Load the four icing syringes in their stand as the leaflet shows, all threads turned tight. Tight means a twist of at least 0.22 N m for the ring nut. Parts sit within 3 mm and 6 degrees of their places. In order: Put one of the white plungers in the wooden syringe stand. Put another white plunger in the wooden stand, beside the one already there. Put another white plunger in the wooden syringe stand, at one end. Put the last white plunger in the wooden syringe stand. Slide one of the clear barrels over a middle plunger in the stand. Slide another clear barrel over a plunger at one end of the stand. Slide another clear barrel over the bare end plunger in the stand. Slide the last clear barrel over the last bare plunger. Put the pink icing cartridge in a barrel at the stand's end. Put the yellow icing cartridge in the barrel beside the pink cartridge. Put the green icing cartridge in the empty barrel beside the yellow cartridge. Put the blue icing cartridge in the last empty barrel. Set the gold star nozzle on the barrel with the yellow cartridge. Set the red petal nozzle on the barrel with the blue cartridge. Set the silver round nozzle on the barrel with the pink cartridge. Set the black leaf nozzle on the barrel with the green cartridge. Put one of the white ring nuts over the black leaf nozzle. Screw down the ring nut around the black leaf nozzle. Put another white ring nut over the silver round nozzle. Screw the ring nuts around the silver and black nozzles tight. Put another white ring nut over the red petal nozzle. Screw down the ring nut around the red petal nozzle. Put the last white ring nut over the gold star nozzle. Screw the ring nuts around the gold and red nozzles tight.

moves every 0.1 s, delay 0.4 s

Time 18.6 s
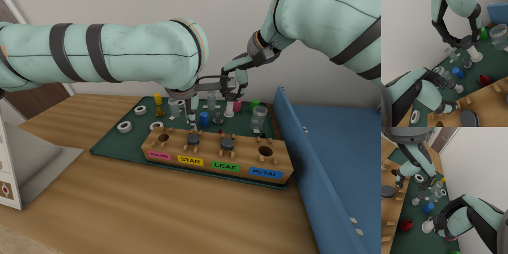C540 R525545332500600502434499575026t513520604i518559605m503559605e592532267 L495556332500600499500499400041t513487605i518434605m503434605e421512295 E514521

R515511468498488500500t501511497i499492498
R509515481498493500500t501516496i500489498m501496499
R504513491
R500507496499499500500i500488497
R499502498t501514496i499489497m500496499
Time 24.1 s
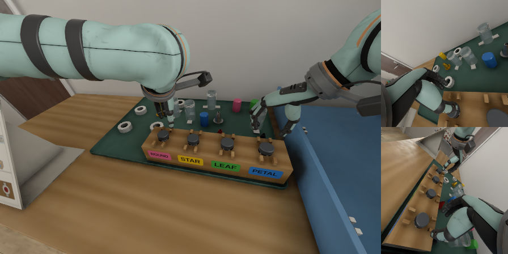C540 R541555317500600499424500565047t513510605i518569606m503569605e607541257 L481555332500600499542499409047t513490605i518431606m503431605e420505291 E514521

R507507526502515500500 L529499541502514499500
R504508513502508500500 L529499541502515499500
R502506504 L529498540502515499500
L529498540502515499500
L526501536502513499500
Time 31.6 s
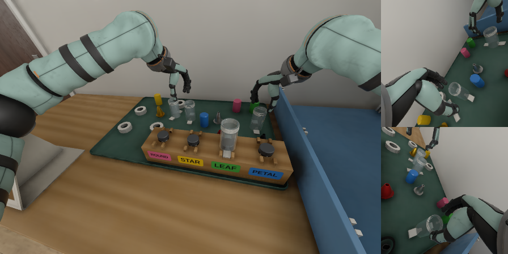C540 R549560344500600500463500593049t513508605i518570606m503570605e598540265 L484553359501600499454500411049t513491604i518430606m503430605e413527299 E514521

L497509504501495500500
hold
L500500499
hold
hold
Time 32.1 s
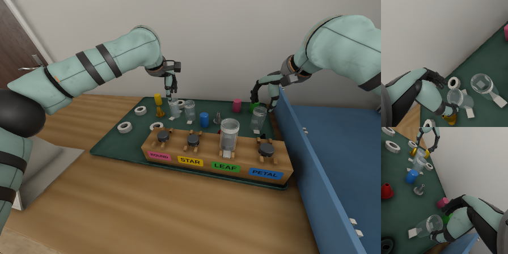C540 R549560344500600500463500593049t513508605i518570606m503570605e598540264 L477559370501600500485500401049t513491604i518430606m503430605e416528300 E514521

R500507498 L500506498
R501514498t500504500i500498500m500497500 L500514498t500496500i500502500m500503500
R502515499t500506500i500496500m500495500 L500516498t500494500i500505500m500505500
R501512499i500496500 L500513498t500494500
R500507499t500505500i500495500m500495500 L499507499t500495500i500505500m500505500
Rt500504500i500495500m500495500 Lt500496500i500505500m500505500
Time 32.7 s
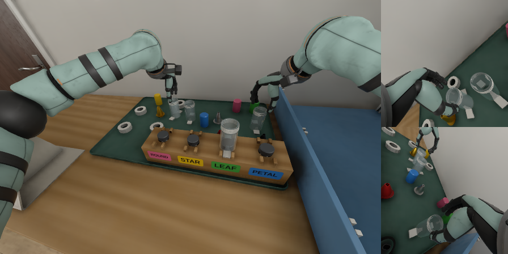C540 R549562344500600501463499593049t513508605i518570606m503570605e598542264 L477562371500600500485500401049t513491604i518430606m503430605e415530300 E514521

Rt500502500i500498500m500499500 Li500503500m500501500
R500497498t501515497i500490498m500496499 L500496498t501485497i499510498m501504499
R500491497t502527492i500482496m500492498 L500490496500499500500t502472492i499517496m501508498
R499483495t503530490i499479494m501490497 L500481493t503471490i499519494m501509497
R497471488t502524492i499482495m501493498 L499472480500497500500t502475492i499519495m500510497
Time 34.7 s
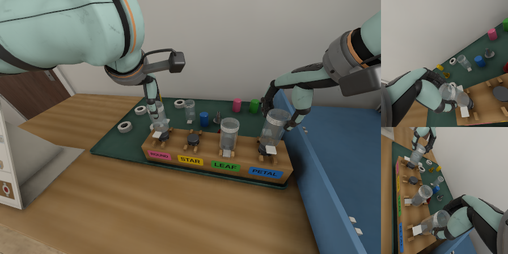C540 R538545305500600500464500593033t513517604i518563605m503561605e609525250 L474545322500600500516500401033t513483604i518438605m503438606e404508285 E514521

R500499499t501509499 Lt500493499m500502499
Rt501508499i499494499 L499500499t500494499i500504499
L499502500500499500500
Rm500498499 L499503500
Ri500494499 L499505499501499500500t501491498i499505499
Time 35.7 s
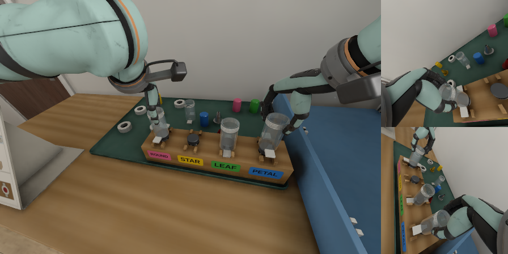C540 R538546305500600500464500593033t513516605i518563605m503561605e609525250 L474549322500600500518500402033t513484604i518438605m503438605e404509285 E514521

Ri499493499 L500499499t500502500i500498500m500498500
Rt501510498m500497500 L500490499t500503500i500497500m500497500
Rt501512498i499491499 L500481500t500502500
Rt501513497m500496499 L504473508500502500500t500506500i500495500m500494500
Rt501512498 L509472518500503500500t500504500
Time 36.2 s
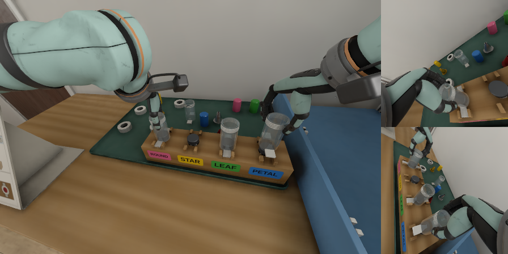C540 R538546305500600500464500593033t513517604i518563605m503561605e609525250 L474551322500600500518500402036t513486605i519437606m503437605e403510286 E514521

Rt501511498i500492498m501497499 L514486531500505500500m501496500
Rt500509499i500493499 L519503541500507500500i499498500
Rt500508499i500494499m501498500 L520515545501508500500
Rt500508499 L520520545501508500500
Rt500508499i500495499 L520521543502508499500
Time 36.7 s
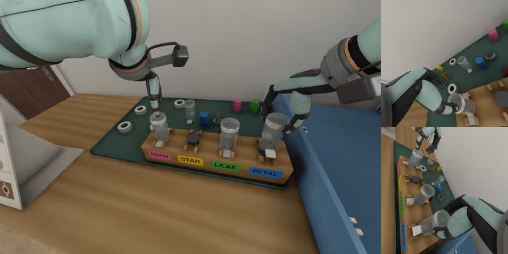C540 R538546305500600500464500593033t513517604i517563606m503561605e609526250 L477541328500600500514500401047t512491605i518431606m503431605e408508288 E514521

Rt500507499m500498499 L519521541502507499500
L516521536502506500500
Rt501506499 L512521528502505500500
Rt501508499 L507517515501503499500
Rt501509498i499494499 L503511505
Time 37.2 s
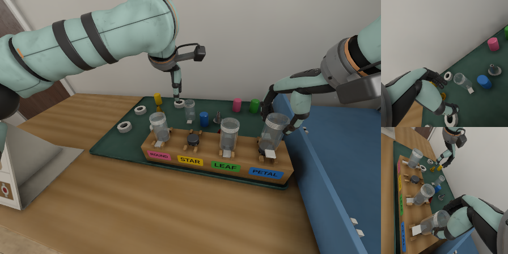C540 R538546305500600500464500593034t513516605i518563605m504561605e609525250 L488551354500600499499499400049t512491605i518430606m504430605e421519299 E514521

Rt501510498 L500504500
hold
Rt501511498i499493499m500497499 L500499499
Ri500492499
Rt501512498 L500500499
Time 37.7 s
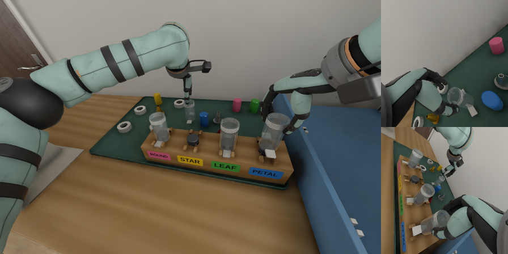C540 R538546305500600500464500593033t513516604i518563605m503561605e609525250 L492559363500600499494499400049t512491605i518430606m504430605e426525302 E514521

R500499499 L500506499
R500501499t501511498 L500513499t500497500i500502500m500503500
R499504499t500510498 L500515499t500495500i500504500m500505500
R499506499i499493499 L500513499i500504500m500505500
R500506499t500509499 L500507499t500495500i500505500m500505500
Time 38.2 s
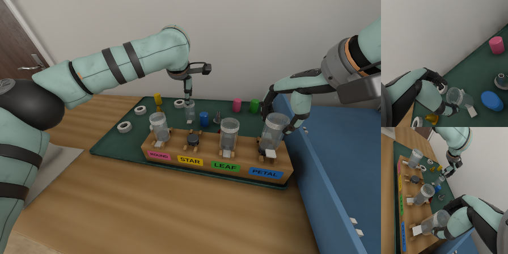C540 R538546305500600500464500593033t514517604i518563606m503561605e609525250 L492561363500600500494500400049t512491605i518430606m504430605e426526302 E514521

R500506499t500507499i499495499m500498500 L499501499t500496500i500505500m500505500
R500506498t500502500i500498500m500499500 Lt500496500i500505500
R499505498t501500500i500501500m500501500 L500497498t500496499i500504499
R500502499t500499500m500501500 L500490497t501485497i500509498m500505498
R500498499t500498500i500502500m500502500 L500482494t502476493i500515496m500508497
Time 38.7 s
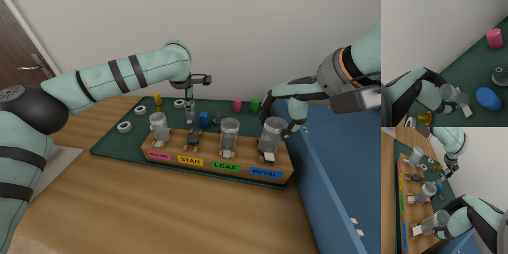C540 R538549305500600500464500593033t513516605i518563606m503561605e610527250 L492567363500600500494500400037t513486605i517436606m504437605e425529303 E514521

R500490499t500498500i500503500m500503500 L501473481501501500500t502477494i500514497
R499481500t500495500i500505500m500506500 L501467468500502500500t502479495
R499474507500502500500 L501465460500502500500t501482496i499512497m500507498
R500473519500503500500t499500500i500499500m501500500 L502467457500502500500t501485497i499510498m500506499
R500486534501505500500m500498500 L503470456499502500500t501489498i499507499m500504499
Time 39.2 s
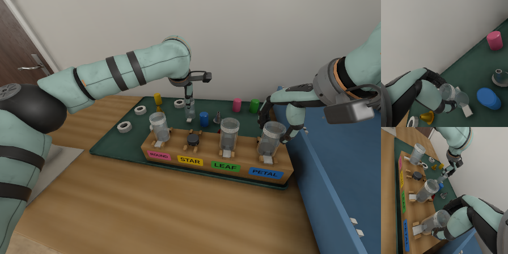C540 R538551305500600500464500593037t513514605i518565606m503563605e610527250 L493562361500600500494500400032t513483604i518438605m503439605e424525301 E514521

R500501545501507500500i500497500 L503473455499502500500t501491498i499506499m501503499
R501512549501508500500m500499500 L503481452499502501500t500493499i499504499m501503499
R501516549501508500500t500501500 L503490449499502501500t500494499m501502499
R501518548501507499500 L502499454499502500500t500493499m500503499
R500518548502507499500 L502505464t500489498i500506499m500504499
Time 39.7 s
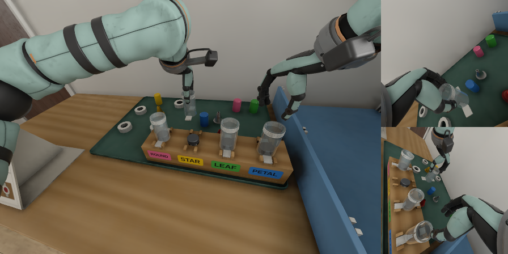C540 R538541316500600500469500595042t513512605i518566606m503566605e602524257 L494545340500600501490501401032t513484604i518438605m503439605e419513296 E514521

R500519548502508500500 L501508478t501487498i500508499m500505499
R501519549502508500500 L500507491t501486497i500509498
R501519549502508500500 L500503497499501500500
R500519547502508500500 L500500498t501487498i500508499
R500519539502506499500
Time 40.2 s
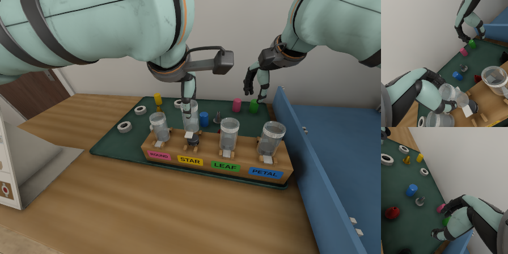C540 R539550344500600499483501598040t513513605i518566606m503565605e588531269 L495544317500600501487501401033t513484604i517438605m503439605e417507291 E514521

R500519529502505499500 Lt501488498i499507499
R501515516 Lt501490498m500504499
R501510505 Lt500491499i499506499
R501505499 Lt500493499i500505499m500503499
Li500504499
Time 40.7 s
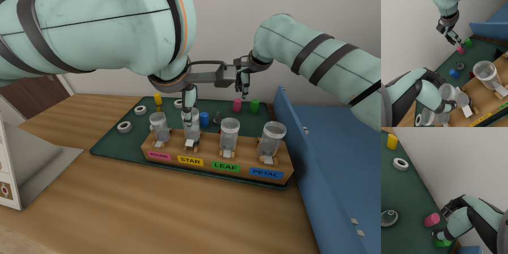C540 R539561368499600498495502600040t513513605i518566606m503565605e563535278 L495546316500600500486500401033t513484604i518438605m503439605e417507291 E514521

Lt500493499m501502500
hold
Lt500492498i500505499m501503499
Lt501491498
hold
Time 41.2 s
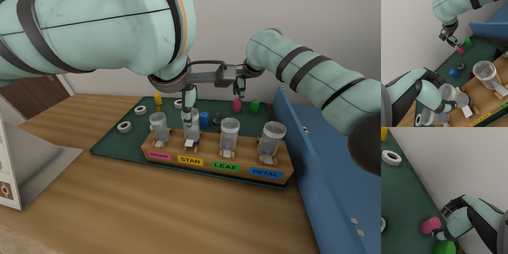C540 R539565371500600500497500600040t513513605i518566606m503565605e561536278 L495546316500600500486500401033t513484605i518438605m503439605e417507291 E514521

R501498495 Lt501488498i499507499m500504499
Lt501485497i499509498m500506499
Lt501484497i499510498
Lt501485497
Lt501486498i500509499
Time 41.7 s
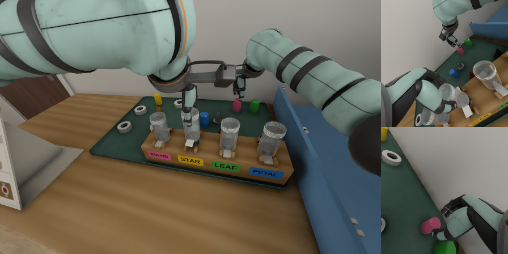C540 R539565371500600500497500600040t513513605i518566606m503565605e562536278 L495546316500600500486500401033t513484604i518438605m504439605e417507291 E514521

Lt501488498i500508499m500505499
L500499499500499500500t501489498i500507499m500504499
L500501499t500491499i499505499m500503499
L500504499t500494499i499504499
L500506499t500495499i499503499m500502499
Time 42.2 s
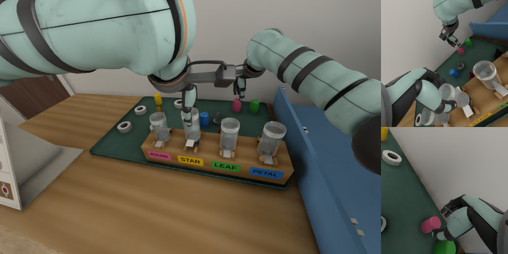C540 R540565371500600500497500600040t513513605i518566606m503565605e562536278 L495546316500600500486500401032t513484604i518438605m504439605e417507291 E514521

L500506499t500495499
R500501497 L501506499t500497500i500501500m500501500
R500506497 L501506498t500499500i500500501m500500501
R500509497t500505500i500494500m500495500 L500504498t500501500i500499500m500499500
R501509497 L500501499t500501500i500499500m500499500
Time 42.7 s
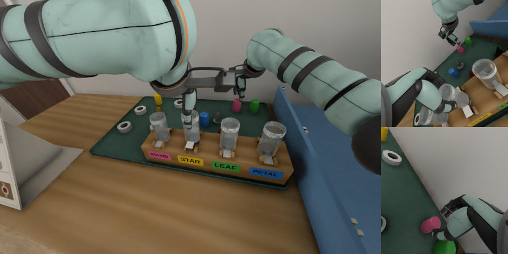C540 R539565371500600500497500600040t513513605i518566606m503565605e562536278 L495548316500600500487500401034t513485604i517438605m503439605e417509292 E514521

R501506497t500505500i500493500m500495500 L500495499t500502500i500498500m500498500
Rt500505500i500495500m500495500 L501487498t500503500i500497500m500497500
Rt500501499i500498499m500500501 L499478502500499500500t500505500i500495500m500494500
Rt501512497i499491497m500497499 L495472510t500503500
R500495497t502518495i499487496m500496498 L489477521500499500500t500498500i500501500m500500499
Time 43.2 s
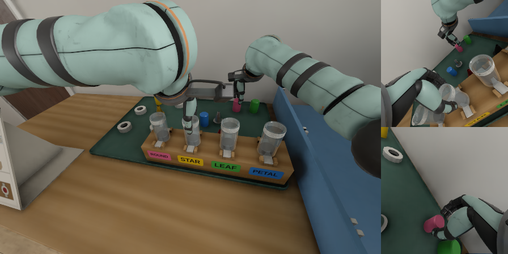C540 R539570371500600500497500600030t513518605i518560606m504561605e564539278 L495551316500600500487500401037t513487605i517436606m503437606e417509292 E514521

R498487496t501513497i500491498m500497498 L482491533500498500500
R491479491500499500500t501514496i500489497m500497499 L478504542501498500500
R479472482500496500500t502516496i500487497m500496499 L477510544501497500500m500501500
R470470474500494500500t502518495i499485496m500495499 L477511544
R466470470500493500500t503520494i499484495 L477511544501498500500
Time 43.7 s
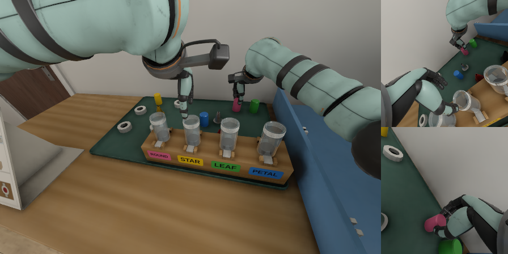C540 R539569371500600500497500600024t513521604i518558605m503558604e563538278 L491541323500600500489500401043t513489605i517433606m503433605e414509291 E514521

R463472469499493500500t503521493m500495498e497486497 L478512544501497500500
R462475469499493500500t503520493e495485497 L478512544501497501500
R462476468499492500500t503517495i499487496m500496499 L477512544501497501500
R462477468499492501500t502515496i499488497m500497499 L478513544
R461476469499492501500t502514496i499489497 L478512544502498500500
